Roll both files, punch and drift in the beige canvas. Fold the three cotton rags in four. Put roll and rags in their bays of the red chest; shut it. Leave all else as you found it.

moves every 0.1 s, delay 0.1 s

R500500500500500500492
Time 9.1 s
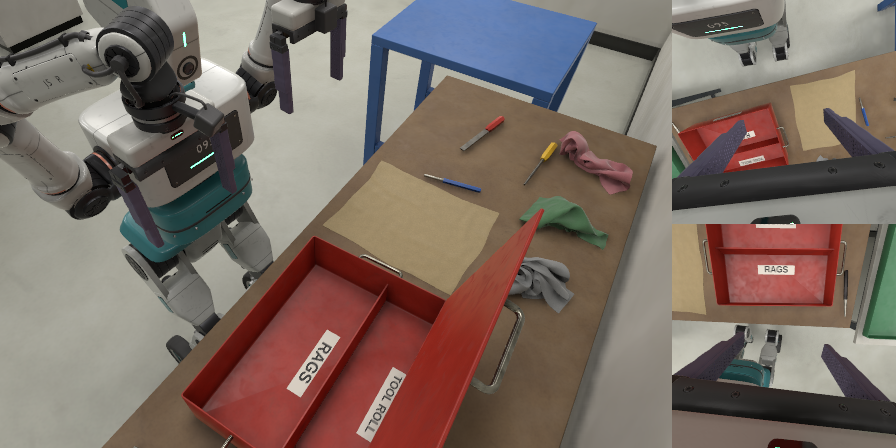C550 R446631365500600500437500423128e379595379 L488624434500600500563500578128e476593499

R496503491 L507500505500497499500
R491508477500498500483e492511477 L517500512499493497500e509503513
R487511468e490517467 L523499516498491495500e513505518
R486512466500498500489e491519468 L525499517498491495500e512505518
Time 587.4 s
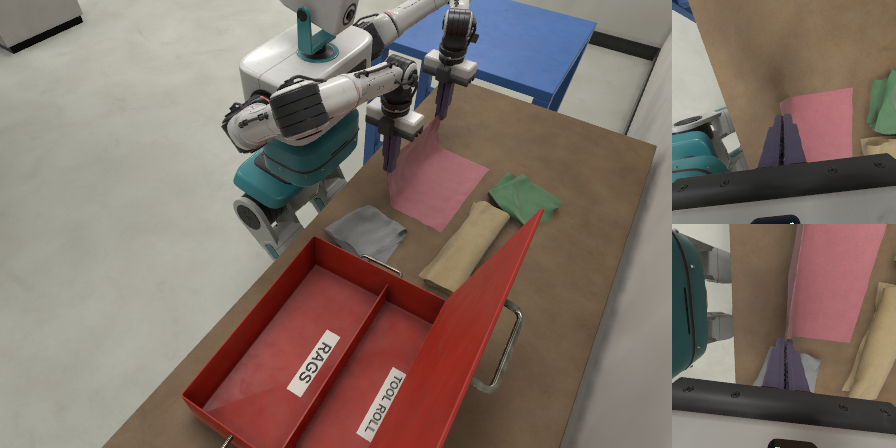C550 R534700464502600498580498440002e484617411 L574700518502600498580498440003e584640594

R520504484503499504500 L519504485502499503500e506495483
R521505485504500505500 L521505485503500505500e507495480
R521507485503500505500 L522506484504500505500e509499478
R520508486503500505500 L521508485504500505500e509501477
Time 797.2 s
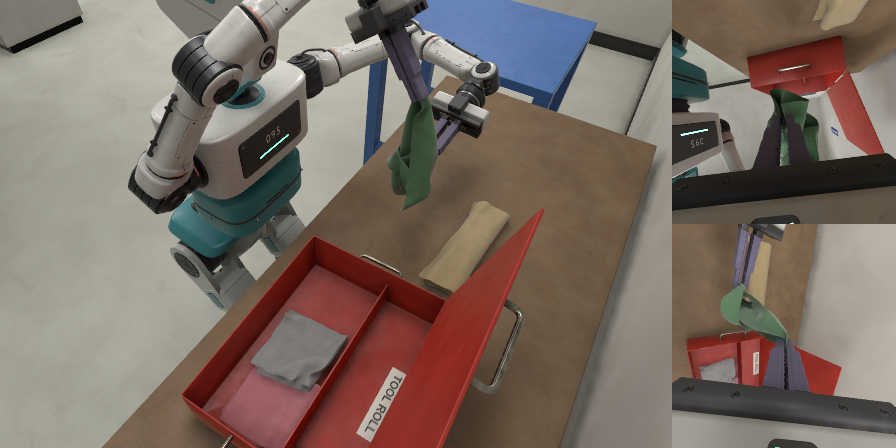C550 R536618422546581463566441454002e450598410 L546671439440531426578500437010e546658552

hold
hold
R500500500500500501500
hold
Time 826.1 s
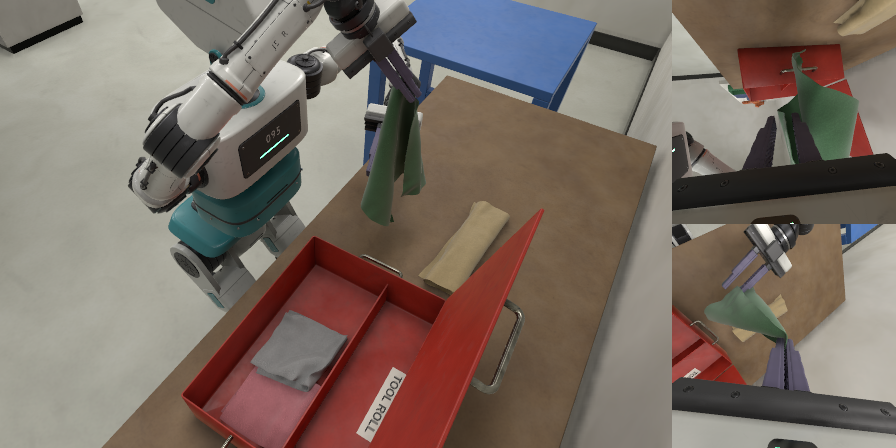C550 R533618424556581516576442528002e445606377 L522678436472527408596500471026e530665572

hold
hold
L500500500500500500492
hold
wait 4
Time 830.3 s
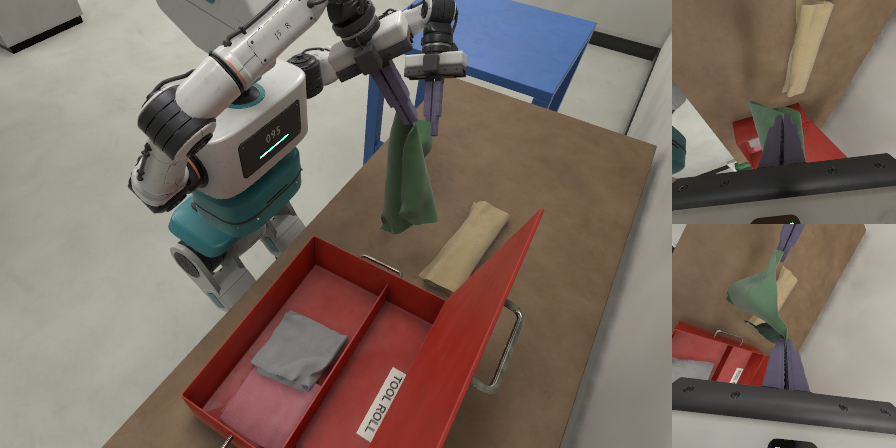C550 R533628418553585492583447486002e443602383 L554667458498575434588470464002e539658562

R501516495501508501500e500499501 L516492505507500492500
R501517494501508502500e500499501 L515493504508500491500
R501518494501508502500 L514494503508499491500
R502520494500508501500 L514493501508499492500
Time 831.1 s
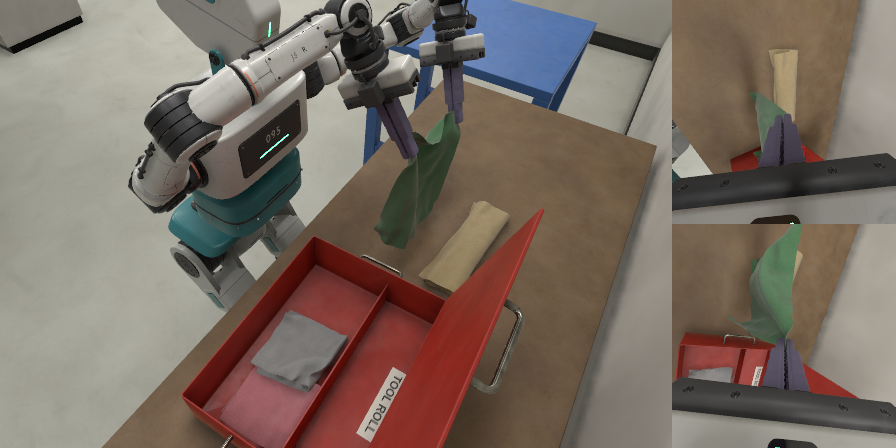C550 R534643413546587481580450466002e445604382 L567661461517586452580460456002e545649550

R502517495500508501500e504500505 L509497499508500491500
R502515496500507501500e504501503 L507497499506500493500
R502514495501505501500 L506498498505500495500
R502512496501505501500 L506500498505500495500
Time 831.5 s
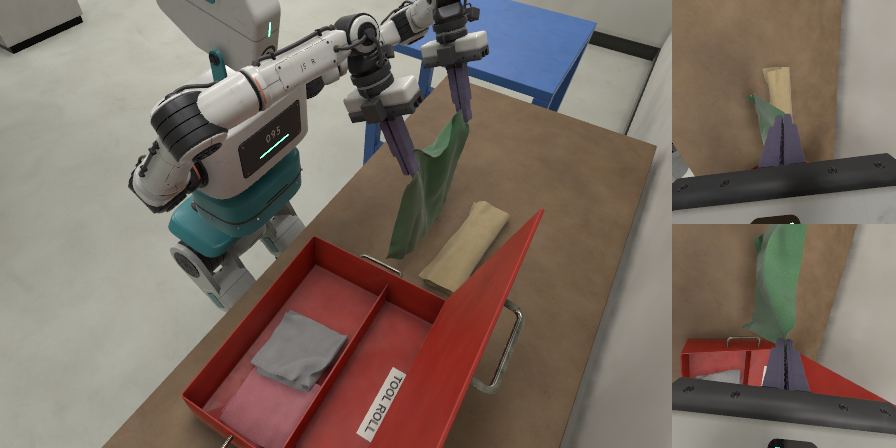C550 R536652411542587476576451456002e447604383 L572659461529588463575455451002e547645544

R502510497500505501500 L505499498505500494500
R502509498500505501500 L504499499505500494500
R501507497500505500500 L503499500505500495500
R500504498 L502500500
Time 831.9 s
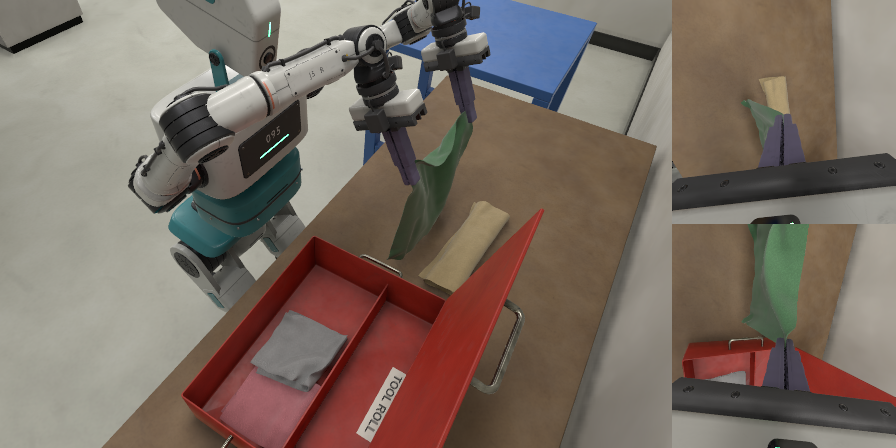C550 R536657409539588473573453450002e450605384 L574658460536588470571453448002e548643541

hold
hold
hold
hold
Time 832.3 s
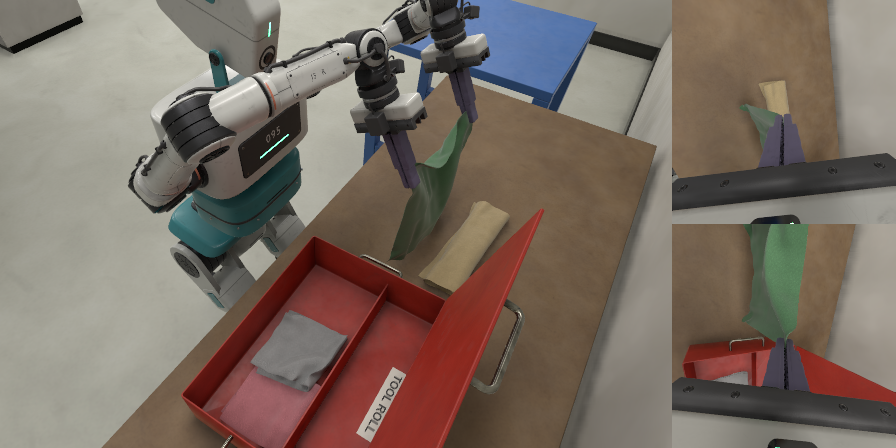C550 R537658409538588472571453448002e450605384 L575658460538588473570453447002e548642540

hold
hold
hold
hold
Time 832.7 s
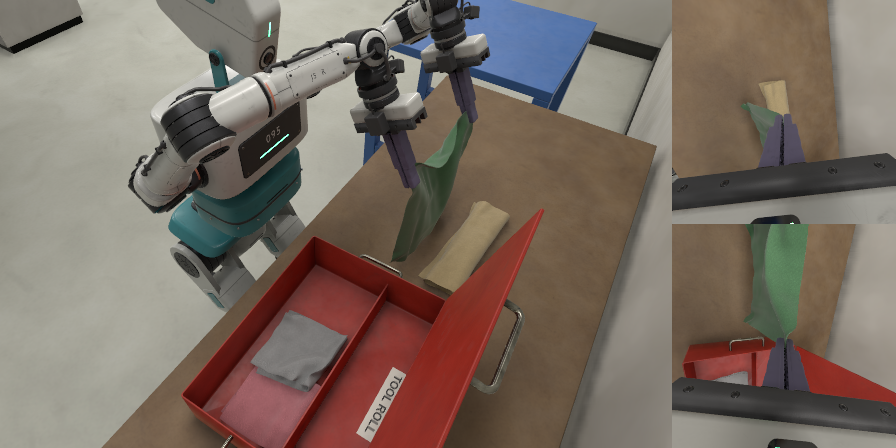C550 R536658409538588472571453448002e450605384 L575658460538588473570453447002e548642540

hold
hold
hold
hold
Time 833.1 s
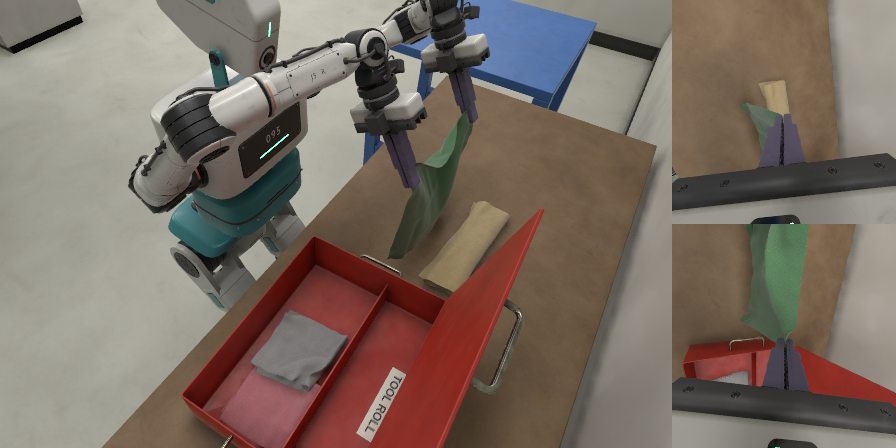C550 R536658409538588472571453448002e450605384 L575658460538588473570453447002e548642540

hold
hold
hold
hold
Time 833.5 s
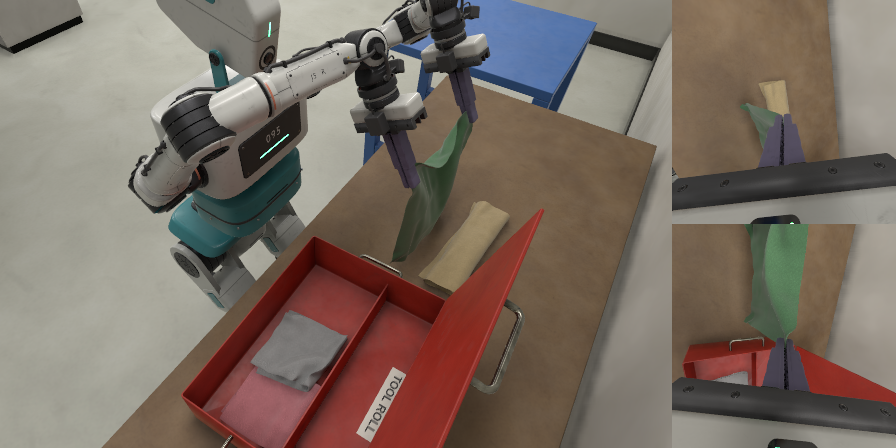C550 R536658409538588472571453448002e450605384 L575658460538588473570453447002e548642540

hold
hold
hold
hold
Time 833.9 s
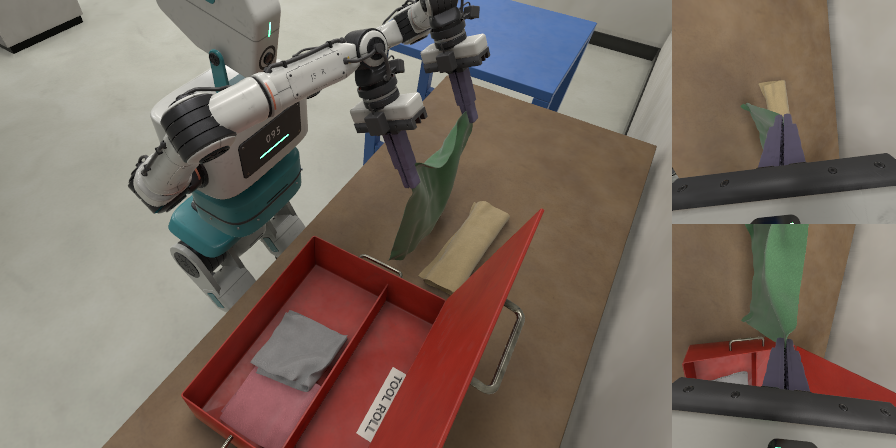C550 R536658409538588472571453448002e450605384 L575658460538588473570453447002e548642540

hold
R501499499 L502499500
R502498498 L504498500
R502498497 L505497500499500499500
R502498497499500499500 L505497500
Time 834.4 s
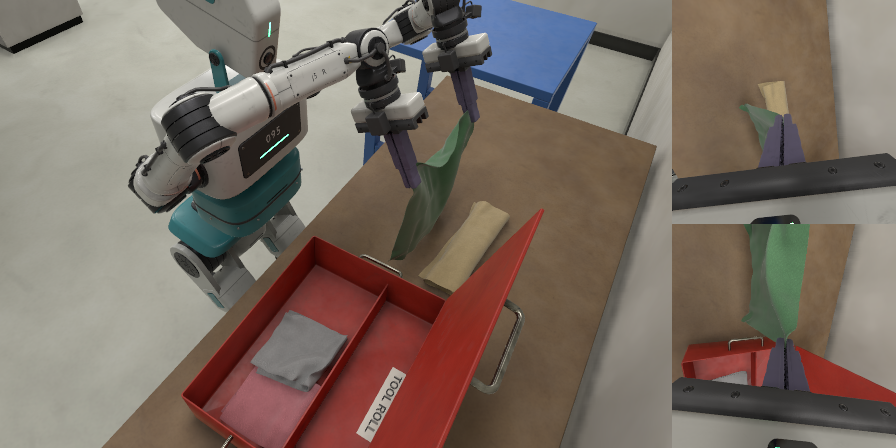C550 R537657408538588472571453448002e450606384 L576658460538588472570453447002e548642539

R502497497 L505497501
R502497497 L505496501500501499500
R502497497499500499500 L505496500
R502497497 L505497500499500499500
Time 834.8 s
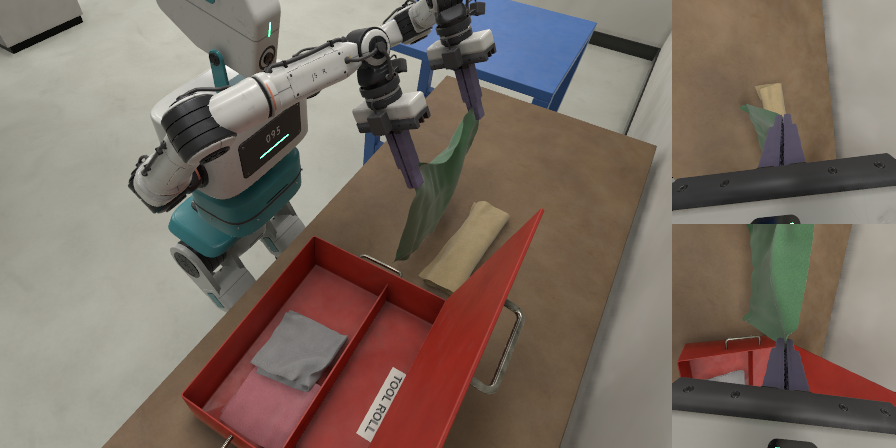C550 R538656407539587471571451449002e450606384 L578656460539588472569452447002e548642540

L504498500
R501498498500500499500 L503498500499500499500
L502499500
L501500500500500499500
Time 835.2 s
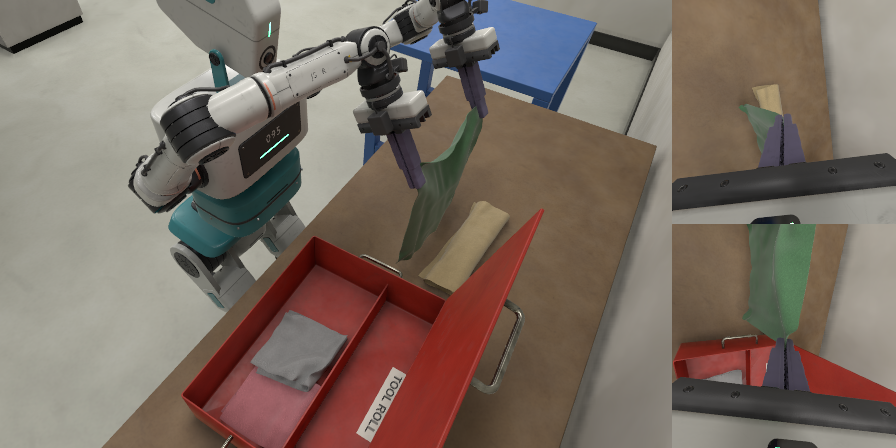C550 R538655406541587471570450449002e450606383 L580655460540587470569450448002e548642540

hold
hold
hold
hold
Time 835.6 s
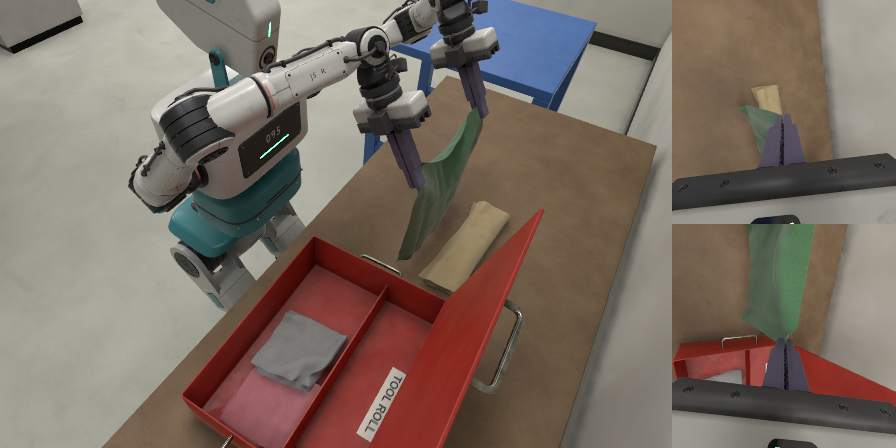C550 R538655406541587471570450449002e449606383 L580655460541587471569450448002e548642540

hold
R505505497 L504504498
R509510493499500499500 L508509496
R510513492e503503499 L509513496499500499500
R507513494 L507513497
